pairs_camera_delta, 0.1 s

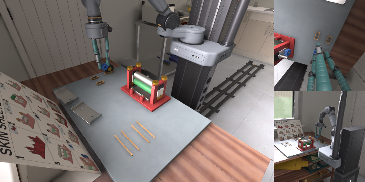R -179 -141 784, 4 86 51, -98 14 -15, 39. Base. Camera 467, 3 -80 -60

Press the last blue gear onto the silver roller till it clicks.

position x=+51 y=+2 z=-10 rotation rx=+0.1 ry=+0.2 rz=-0.7 grip=-11 | base forward=+0 left=+0 turn_left=+0.0
